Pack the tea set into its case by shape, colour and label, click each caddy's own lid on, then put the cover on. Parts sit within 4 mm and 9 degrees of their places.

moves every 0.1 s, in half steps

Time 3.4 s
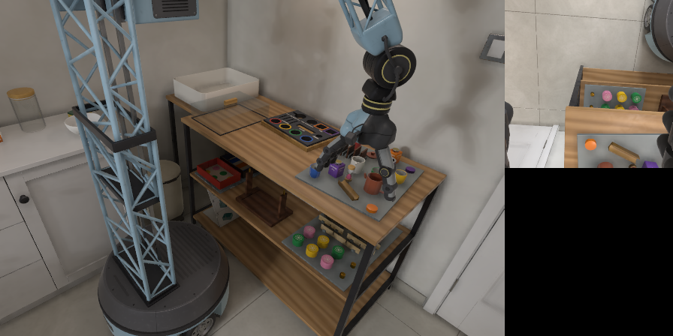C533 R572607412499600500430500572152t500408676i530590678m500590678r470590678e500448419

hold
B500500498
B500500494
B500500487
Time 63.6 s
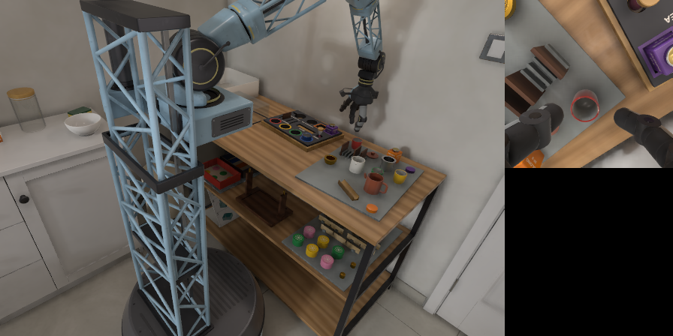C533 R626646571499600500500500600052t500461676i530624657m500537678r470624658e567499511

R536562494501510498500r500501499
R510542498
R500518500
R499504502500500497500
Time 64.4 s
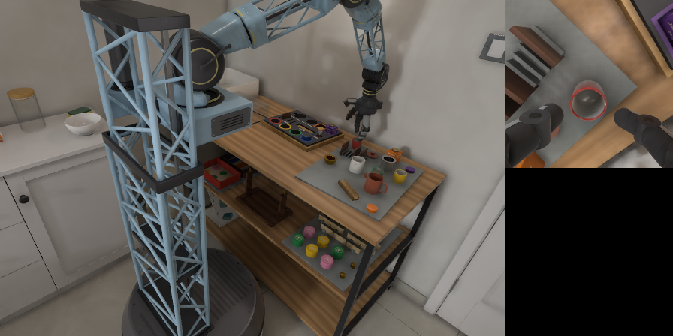C533 R631656571500600500505500600052t500461676i530624657m500537678r470625657e570508513

R503550497
R500542500
R500524500
hold
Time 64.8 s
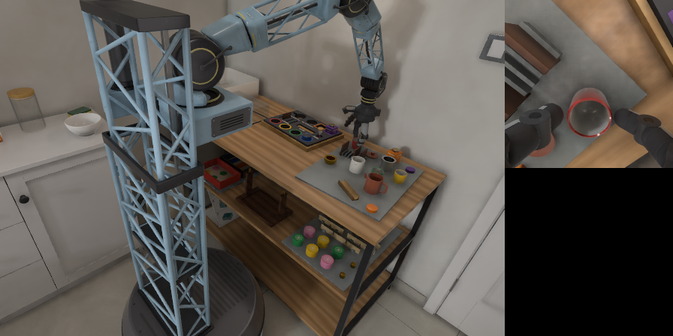C533 R631664571500600500505500600052t500461676i530624657m500537678r470625657e572514514

hold
R498500499
hold
Rt500503500m500497500
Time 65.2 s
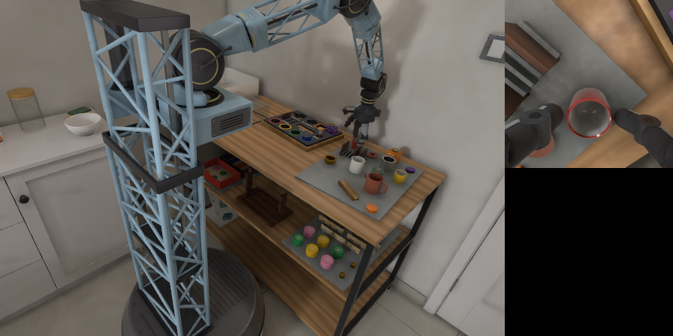C533 R631664571500600500505500600052t500461676i530624657m500537678r470625657e572514514

Rt500505500m500495500
hold
Rt500505500m500496500
Rt500505500m500496500
Rt500500501m500500501
Rt500503499i500499501m500494498r500498502
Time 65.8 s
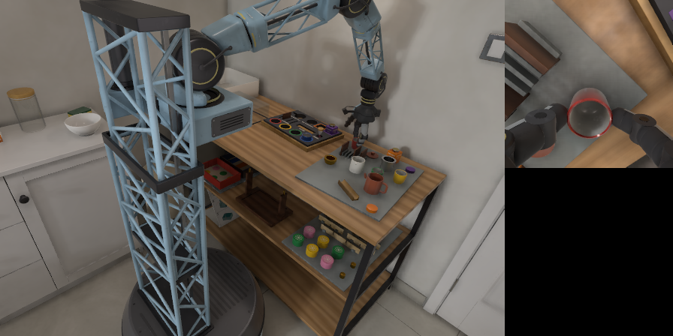C533 R631664571500600500505500600043t500467676i530624657m500533678r470625657e572514514

Rt500506498i500493506m500488497r500493506
Rt500509497m500485495
Ri500492506m500486496r500492506
R499484502t500510497i500492506m500485496r500492506
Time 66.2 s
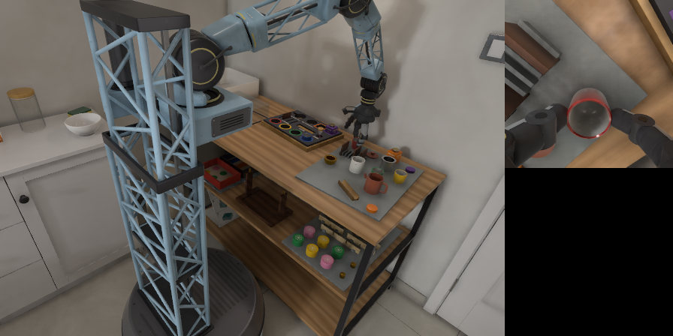C533 R631664571500600500505500600040t500467675i530617663m500531677r470618663e572514514

R496456502t500510498i500492506r500492506
R487422510500502500500i500492505r500492505
R467394520500506500500i500492505r500492505
R442392534500508500500i500492505r500492505
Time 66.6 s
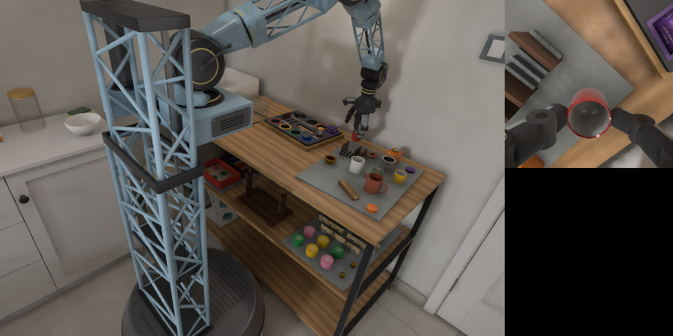C533 R629651572500600500506500600040t500468676i530607670m500531677r470607670e568503513

R419404549500510500500i500492505r500492505
R398430560499510502500i500493504r500493504
R389452568499512502500
R382474570500512503500e444458541
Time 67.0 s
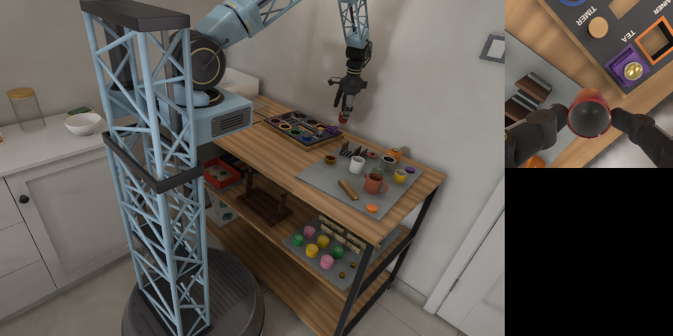C533 R610636583501600500513500599040t500468676i530599675m500531677r470599675e555487519

R381488569500514503500e445470545
R381496569499514502500e444476550
R381498572499512502500i500498500r500498500e441480557
R380498573499512502500e438482557
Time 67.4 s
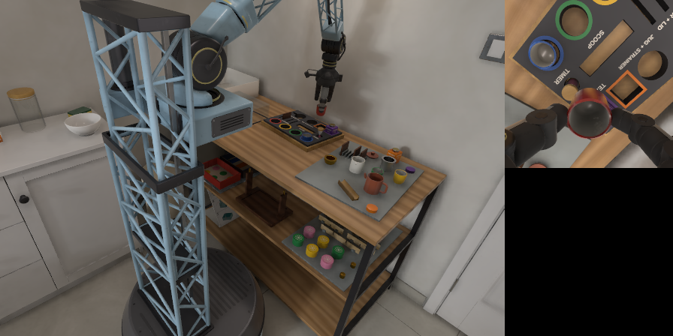C533 R586634597500600500523500597040t500468676i530598675m500531677r470598675e543482529

R379500570500512503500i500498501r500498501e436486556
R379502570502512501500i500498501r500498501e436490556
R381506572500512500500e436496556
R382520570500512500500
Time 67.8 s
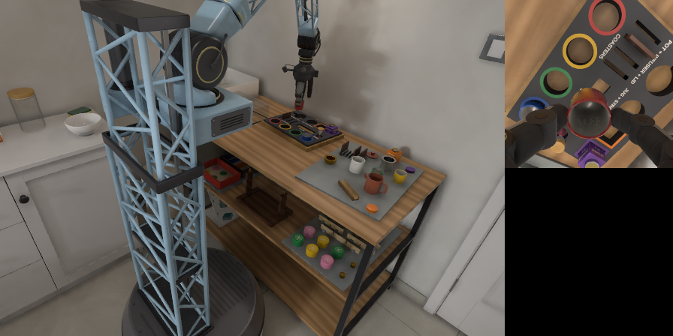C533 R562635610500600500531500595040t500468676i530595676m500531677r470595676e530480540

R388540567500510500500
R404562557502508501500
R427582543502508501500
R455586525
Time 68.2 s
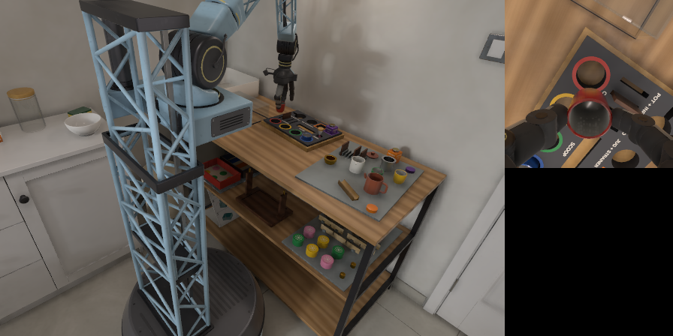C533 R542646622500600500537500593040t500468676i530595676m500531677r470595676e521487553

R478574510500502500500
R495546503
R500520500
R500504500
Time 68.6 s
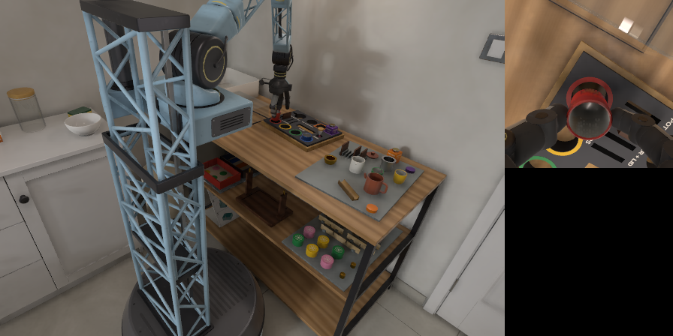C533 R539657623500600500538500592039t500468676i530595676m500530677r470595676e520494559

hold
hold
R500504500501500498500
R500510500503500497500
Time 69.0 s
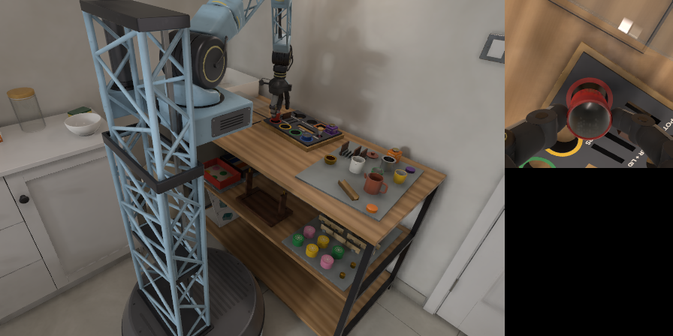C533 R539657623500600500538500592039t500468676i530595676m500530677r470595676e520494559

R500526500
R500536500
R501538498
R501528498
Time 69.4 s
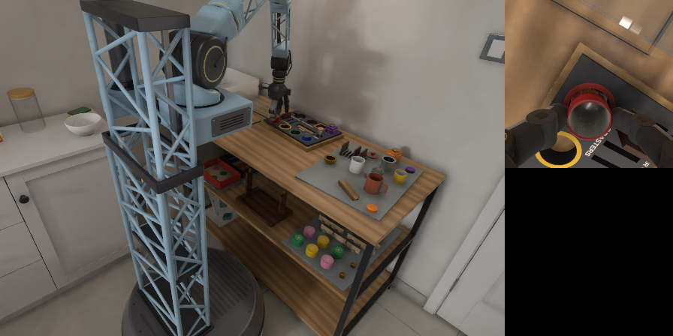C533 R539663623501600501538499592039t500468676i530595676m500530677r470595676e520498561

R501514498
hold
R500504500
hold
hold
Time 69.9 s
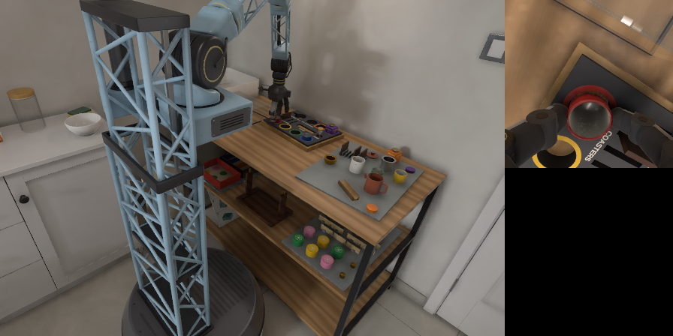C533 R539665623501600501538499592039t500468676i530595676m500531677r470595676e520499562

R500500500
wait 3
Rt500505499m500491498
R498502499t500501500m500498500
R498504499t500499500m500501500
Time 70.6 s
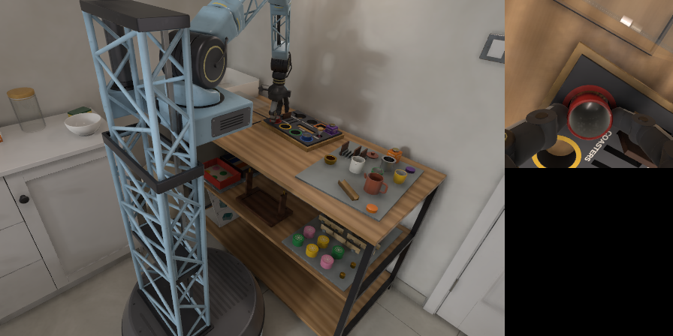C533 R539665623501600501538499592041t500468676i530595676m500532678r470595676e520499562

hold
Rt500498500m500500499
hold
Rt500494500m500503499
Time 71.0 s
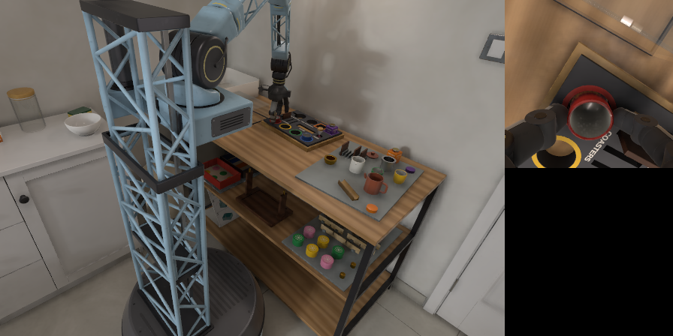C533 R539665623501600501538499592043t500467675i530595676m500533677r470595676e520499562

Rt500489500i500514493m500508500r500513493
Rt500484501i500519489m500511501r500517491
Rt500484501i500519489m500507501r500519488
Rt500487500i500516489r500516489
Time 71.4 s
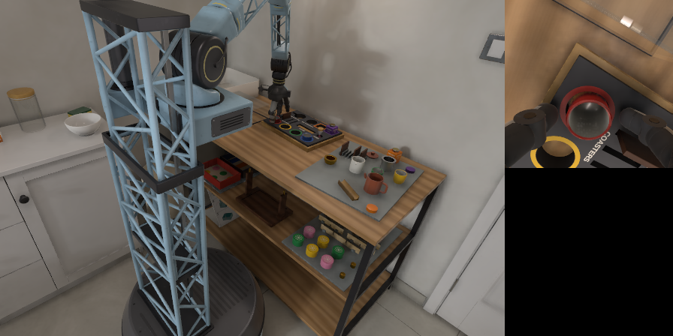C533 R539665623501600501538499592066t500454676i530615665m500543678r470613666e520499562

Rt500490500i500511491r500513490
R501492498t500498500i500507494
R503468497t500504500i500505496r500504496
R509436492500502500500t500506500r500502498
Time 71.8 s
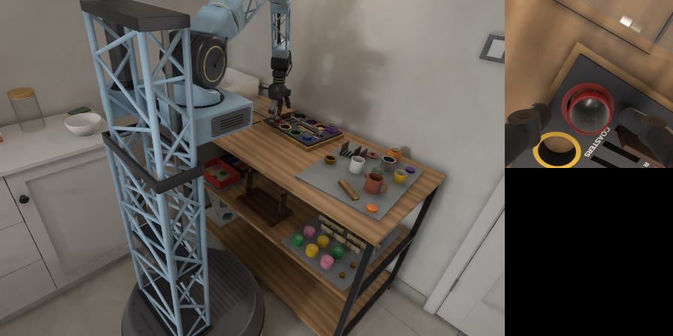C533 R539661623501600501538499592069t500450676i530623658m500543678r470623658e520498561

R525408477500506500500t500505500
R548402457500510500500i500501499r500501499
R573426433499512502500t500502500
R591458418499512502500
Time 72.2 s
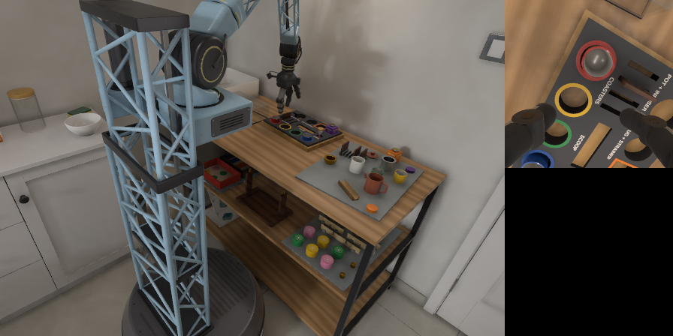C533 R550645613501600501544498590066t500454676i530625657m500543678r470624657e522484550

R601484410499512502500
R602494405499512502500
R602500405499514502500
R602502405499514502500
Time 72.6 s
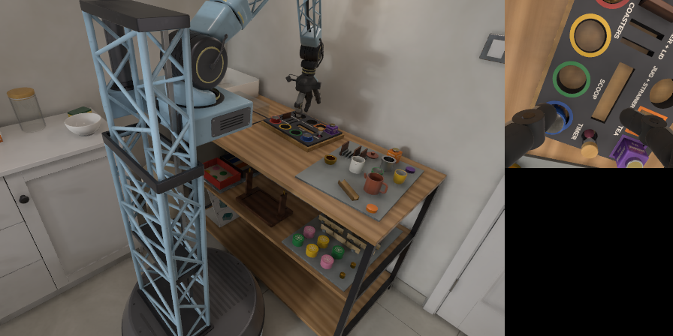C533 R571644595501600501552499585066t500454676i530625657m500543678r470624657e533481538

R602500405500516500500
R602500405498516499500
R602498405498514499500
R602502408499512502500
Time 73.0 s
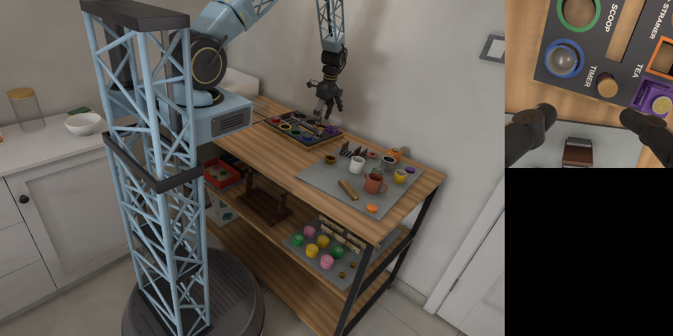C533 R591644577501600500560499580066t500454676i530625657m500543678r470624657e544481527

R603504407499512502500
R598512410500512500500
R584526420500510500500
R567540437500508500500
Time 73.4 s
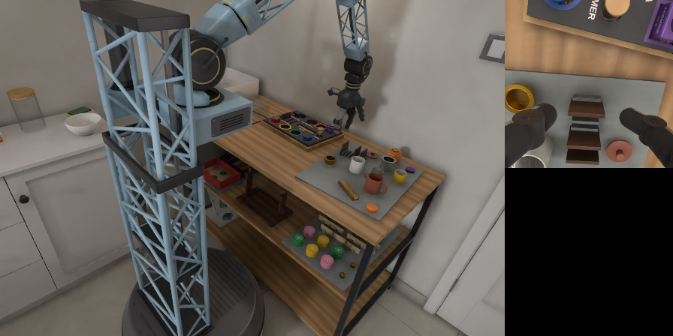C533 R610647560499600500566500575066t500454676i530625657m500543678r470624657e555485516

R541548461
R519540484
R504522495
hold
